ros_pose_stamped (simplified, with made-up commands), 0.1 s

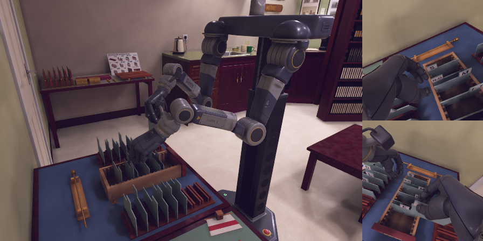R 481 -49 223, 4 40 -92, 100 -4 3, 0, tips 15 40 124, 23 53 126, 7 54 125, -10 43 56, -22 42 51. L 608 75 149, 4 -32 -95, -100 -1 -4, 15, tips 15 -32 125, 24 -62 126, 6 -62 126, -10 -40 64, -21 -40 57. Base. Camera 844 758 600, -47 -79 -39, -86 50 1
right_pose: {position: {x: 0.4815, y: -0.0494, z: 0.2230}, orientation: {x: -0.704, y: -0.680, z: -0.156, w: 0.132}}
right_gripper: {position: 0.0000}
right_thumb: {thumb_x: 0.0152, thumb_y: 0.0401, thumb_z: 0.1244}
right_index: {index_x: 0.0235, index_y: 0.0526, index_z: 0.1257}
right_middle: {middle_x: 0.0070, middle_y: 0.0536, middle_z: 0.1251}
right_ring: {ring_x: -0.0100, ring_y: 0.0431, ring_z: 0.0556}
right_little: {little_x: -0.0220, little_y: 0.0420, little_z: 0.0505}
left_pose: {position: {x: 0.6078, y: 0.0750, z: 0.1486}, orientation: {x: 0.698, y: -0.698, z: 0.128, w: 0.100}}
left_gripper: {position: 0.0147}
left_thumb: {thumb_x: 0.0150, thumb_y: -0.0321, thumb_z: 0.1249}
left_index: {index_x: 0.0237, index_y: -0.0618, index_z: 0.1259}
left_middle: {middle_x: 0.0060, middle_y: -0.0619, middle_z: 0.1258}
left_ring: {ring_x: -0.0101, ring_y: -0.0401, ring_z: 0.0641}
left_little: {little_x: -0.0215, little_y: -0.0396, little_z: 0.0569}
base: {forward: 0.0000, left: 0.0000, turn_left: 0.000}

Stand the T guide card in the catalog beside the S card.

right_pose: {position: {x: 0.4655, y: -0.0137, z: 0.2192}, orientation: {x: -0.705, y: -0.676, z: -0.160, w: 0.140}}
right_thumb: {thumb_x: 0.0170, thumb_y: 0.0553, thumb_z: 0.1188}
right_index: {index_x: 0.0215, index_y: 0.0444, index_z: 0.1217}
right_middle: {middle_x: 0.0059, middle_y: 0.0481, middle_z: 0.1224}
right_ring: {ring_x: -0.0101, ring_y: 0.0434, ring_z: 0.0555}
right_little: {little_x: -0.0215, little_y: 0.0416, little_z: 0.0508}
left_pose: {position: {x: 0.5801, y: 0.1183, z: 0.1486}, orientation: {x: 0.695, y: -0.700, z: 0.131, w: 0.101}}
left_gripper: {position: 0.0148}
left_thumb: {thumb_x: 0.0150, thumb_y: -0.0319, thumb_z: 0.1249}
left_index: {index_x: 0.0237, index_y: -0.0609, index_z: 0.1250}
left_middle: {middle_x: 0.0060, middle_y: -0.0620, middle_z: 0.1258}
left_ring: {ring_x: -0.0101, ring_y: -0.0401, ring_z: 0.0654}
left_little: {little_x: -0.0213, little_y: -0.0396, little_z: 0.0580}
base: {forward: 0.0001, left: 0.0000, turn_left: 0.000}
